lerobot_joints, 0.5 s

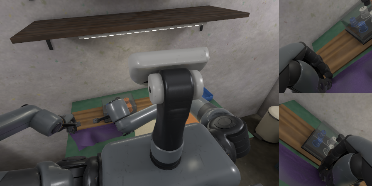R joints 71 25 -73 128 36 -111 104, 416 101 151, 6 1 -100, 100 1 6, 0, tips 18 46 121, 24 54 124, 6 54 123, -14 43 56. L joints 41 134 -51 137 -92 28 -139, 415 306 152, 6 0 -100, -100 0 -6, 0, tips 17 -43 121, 24 -57 124, 6 -54 122, -14 -43 57. Torso joints 587. Base. Camera -110 88 715, 78 -18 -61, -25 -97 -4
{"right_j1.pos": 70.9, "right_j2.pos": 24.8, "right_j3.pos": -72.6, "right_j4.pos": 128.0, "right_j5.pos": 36.1, "right_j6.pos": -110.6, "right_j7.pos": 103.7, "right_grip.pos": 0, "right_thumb_x.pos": 17.6, "right_thumb_y.pos": 46.5, "right_thumb_z.pos": 120.9, "right_index_x.pos": 24.2, "right_index_y.pos": 54.5, "right_index_z.pos": 124.1, "right_middle_x.pos": 5.6, "right_middle_y.pos": 54.3, "right_middle_z.pos": 123.4, "right_ring_x.pos": -13.5, "right_ring_y.pos": 42.5, "right_ring_z.pos": 56.4, "left_j1.pos": 40.8, "left_j2.pos": 133.6, "left_j3.pos": -51.3, "left_j4.pos": 137.2, "left_j5.pos": -92.1, "left_j6.pos": 28.1, "left_j7.pos": -139.4, "left_grip.pos": 0, "left_thumb_x.pos": 16.9, "left_thumb_y.pos": -43.1, "left_thumb_z.pos": 121.0, "left_index_x.pos": 24.4, "left_index_y.pos": -56.6, "left_index_z.pos": 124.4, "left_middle_x.pos": 5.6, "left_middle_y.pos": -53.8, "left_middle_z.pos": 122.4, "left_ring_x.pos": -13.5, "left_ring_y.pos": -42.5, "left_ring_z.pos": 56.5, "t1.pos": 586.5, "forward.pos": 0.0, "left.pos": 0.0, "turn_left.pos": 0.0}

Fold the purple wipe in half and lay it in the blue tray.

{"right_j1.pos": 76.0, "right_j2.pos": 27.4, "right_j3.pos": -72.6, "right_j4.pos": 127.8, "right_j5.pos": 40.9, "right_j6.pos": -108.0, "right_j7.pos": 105.3, "right_grip.pos": 0, "right_thumb_x.pos": 19.6, "right_thumb_y.pos": 63.5, "right_thumb_z.pos": 112.8, "right_index_x.pos": 23.2, "right_index_y.pos": 42.5, "right_index_z.pos": 119.1, "right_middle_x.pos": 5.6, "right_middle_y.pos": 44.6, "right_middle_z.pos": 118.3, "right_ring_x.pos": -13.4, "right_ring_y.pos": 42.6, "right_ring_z.pos": 56.3, "left_j1.pos": 42.2, "left_j2.pos": 133.6, "left_j3.pos": -50.1, "left_j4.pos": 136.1, "left_j5.pos": -89.3, "left_j6.pos": 29.3, "left_j7.pos": -141.6, "left_grip.pos": 0, "left_thumb_x.pos": 20.0, "left_thumb_y.pos": -61.0, "left_thumb_z.pos": 112.9, "left_index_x.pos": 23.4, "left_index_y.pos": -43.5, "left_index_z.pos": 119.2, "left_middle_x.pos": 5.6, "left_middle_y.pos": -46.2, "left_middle_z.pos": 118.4, "left_ring_x.pos": -13.4, "left_ring_y.pos": -42.6, "left_ring_z.pos": 56.4, "t1.pos": 586.7, "forward.pos": 0.0, "left.pos": 0.0, "turn_left.pos": 0.0}
